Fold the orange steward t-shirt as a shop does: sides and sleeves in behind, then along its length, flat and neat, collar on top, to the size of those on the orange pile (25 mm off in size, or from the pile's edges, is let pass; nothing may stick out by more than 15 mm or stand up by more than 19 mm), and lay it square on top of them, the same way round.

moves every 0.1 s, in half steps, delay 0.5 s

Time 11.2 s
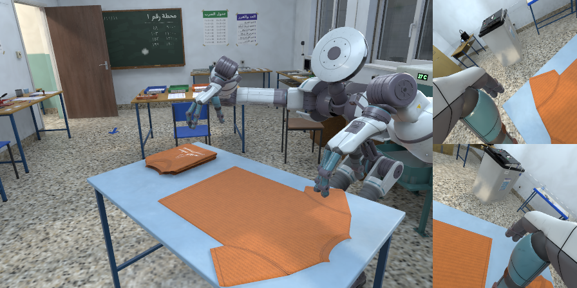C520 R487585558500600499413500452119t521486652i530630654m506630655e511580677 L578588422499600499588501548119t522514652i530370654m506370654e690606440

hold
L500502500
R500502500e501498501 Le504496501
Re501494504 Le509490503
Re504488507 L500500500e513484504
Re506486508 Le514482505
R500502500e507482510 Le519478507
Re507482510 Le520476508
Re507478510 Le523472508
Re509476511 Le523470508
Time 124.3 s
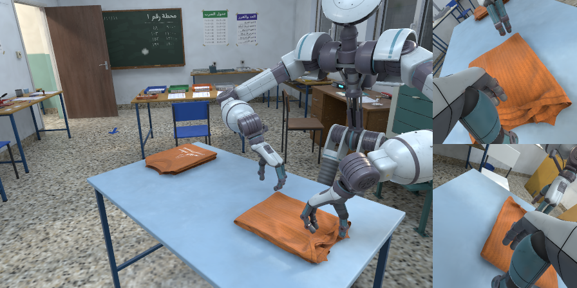C520 R552642525496600505563507423069t521513653i530602655m506603654e514583651 L585650454514598489575483436070t521487653i530397654m506397654e702569460

L501502499
L503502497
L508502491
L512502487
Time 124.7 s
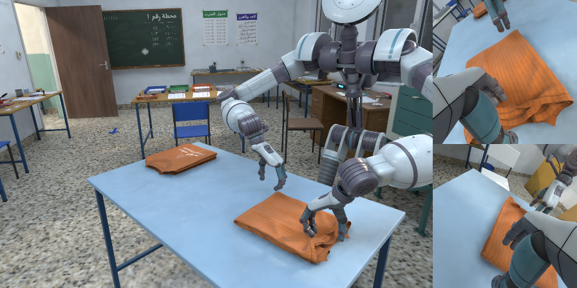C520 R552642525496600505563507423069t521513653i530602655m506603654e514583651 L585654454514598489575483436070t521487653i530397654m506397654e702571461

L517502483
L518502484
L518500481
L518500481
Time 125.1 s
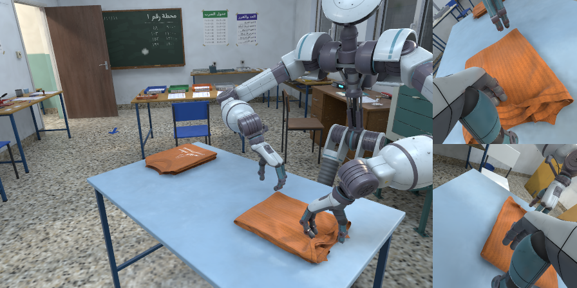C520 R552642525496600505563507423069t521513653i530602655m506603654e514583651 L585655453513599489575483436070t521487653i530397654m506397654e703571461

L518500481
L517500483
L517500483
L518500481
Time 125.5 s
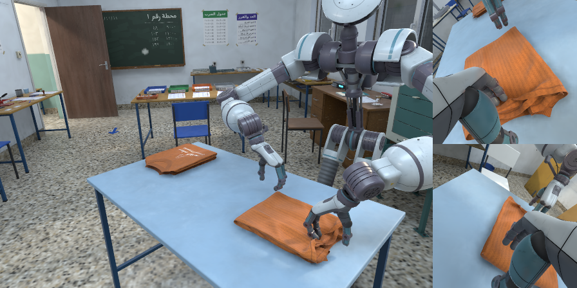C520 R552642525496600505563507423069t521513653i530602655m506603654e514583651 L589655450514599489575483436070t521487653i530397654m506397654e705571461

L518500481e510490498
L517500483
L515500484
L514500483
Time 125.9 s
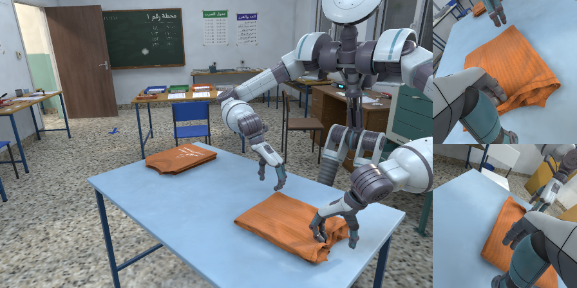C520 R552642525496600505563507423069t521513653i530602655m506603654e514583651 L592655446513599489575483436070t521487653i530397654m506397654e707570461

L512492481
L514486483
L511482486
L508480489
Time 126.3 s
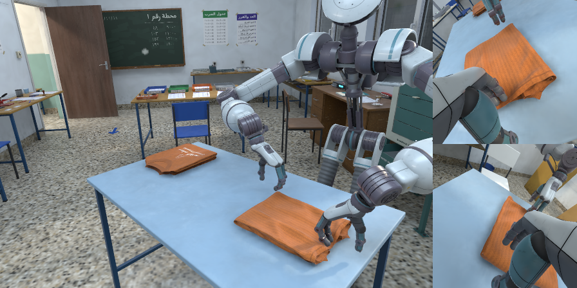C520 R552642525496600505563507423069t521513653i530602655m506603654e514583651 L595655443513599489575483436070t521487653i530397654m506397654e709569461

L503478494
L500478497
L497478497
L496478496
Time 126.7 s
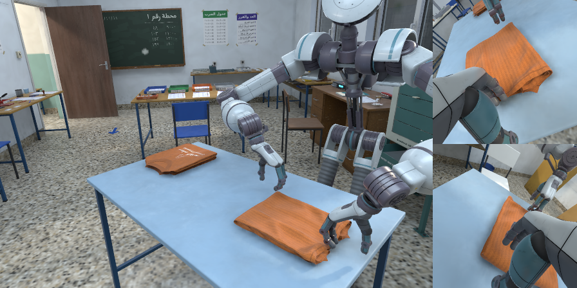C520 R552642525496600505563507423069t521513653i530602655m506603654e514583651 L598653440514599489575483436070t521487653i530397654m506397654e711568461

L497484497
L499490499
hold
hold
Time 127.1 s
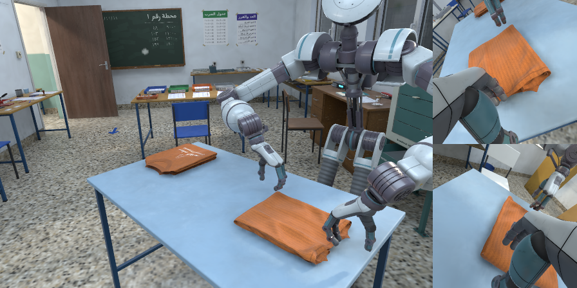C520 R552642525496600505563507423069t521513653i530602655m506603654e514583651 L599649438513599489575483436070t521487653i530397654m506397654e712566460

hold
Rt500503500i500498500m500499500 L496500501t500496500i500502500m500502500
Rt500507500i500495500m500495500 L490498504t500493500i500505500m500505500
R500502500 L479496510t500493500i500505500
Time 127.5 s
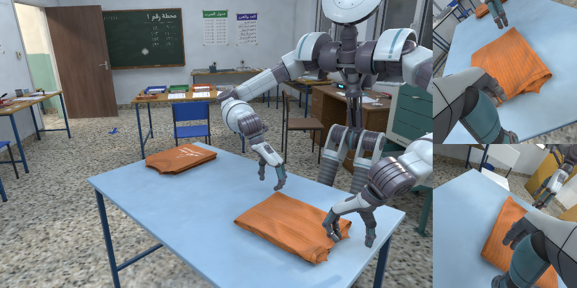C520 R552642525496600505563507423069t521513653i530602655m506603654e514583651 L598646438514598489575483436070t521487653i530397654m506397654e712565460

R501504499499500499500t500505500i500495500m500495500 L471492516i500505500m500505500e482496496
R501504499497500497500t500504500i500495500m500495500 L455490524t500496500i500505500m500505500
R500504497497500497500m500495500 L443486531501502501500t500501500i500501500m500501500
R501504496496500496500i500498500m500499500 L429488542501502501500t500496500i500503500m500501500
R503506494496500496500t500508499i500495499m500498499 L422486544t500500501i500501500m500501500
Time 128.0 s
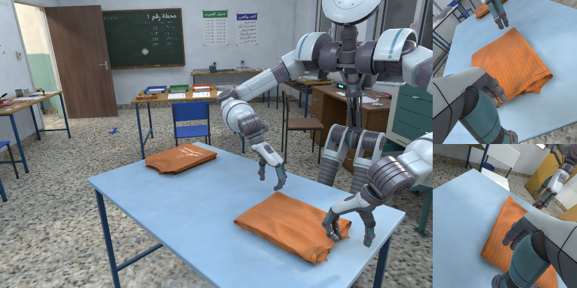C520 R552642525496600505563507423062t521517653i530599655m506600654e514583651 L597646438514598489575483436062t521483653i530401654m506400654e710566460

R504506496496500496500t500501500i500499500m500499500 L416488550t500499500m500501500e435506498
R503506497496500496500t500503500i500497500m500498500 L415488551t501492499i500506500m500504500e432504501
R503508497493500496500t500497501i500502501m500500501 L416492555501502501500t500499499i500501500m500501500e431508503
R501506496493500496500i500501500 L416494555t500496500i500502500m500501500e431510506
